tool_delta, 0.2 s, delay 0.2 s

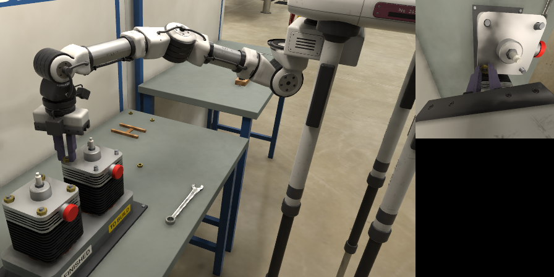R -306 471 728, 0 100 0, 100 0 -9, 16. Base. Camera 695, 4 48 88, 100 -8 0

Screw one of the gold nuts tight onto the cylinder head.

R499500500500500499515
